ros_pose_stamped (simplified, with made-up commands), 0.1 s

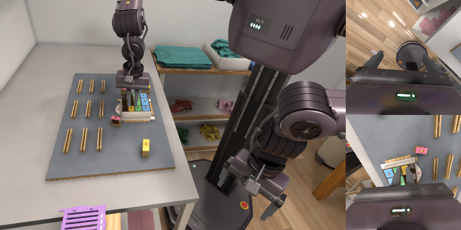R 355 -311 92, 0 0 -100, 73 -68 0, 13. L 406 176 111, 0 0 -100, 0 -100 0, 110. Base. Camera 771 192 564, -63 -47 -62, -67 73 14
right_pose: {position: {x: 0.3547, y: -0.3114, z: 0.0923}, orientation: {x: -0.916, y: -0.401, z: -0.001, w: 0.001}}
right_gripper: {position: 0.0128}
left_pose: {position: {x: 0.4063, y: 0.1763, z: 0.1115}, orientation: {x: -1.000, y: 0.000, z: 0.001, w: 0.000}}
left_gripper: {position: 0.1100}
base: {forward: 0.0000, left: 0.0000, turn_left: 0.000}

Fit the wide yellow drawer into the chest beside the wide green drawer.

right_pose: {position: {x: 0.3709, y: -0.2766, z: 0.0928}, orientation: {x: -0.969, y: -0.246, z: -0.001, w: 0.001}}
right_gripper: {position: 0.0238}
left_pose: {position: {x: 0.4067, y: 0.1765, z: 0.1107}, orientation: {x: -1.000, y: 0.000, z: 0.001, w: 0.000}}
base: {forward: -0.0001, left: 0.0000, turn_left: 0.000}
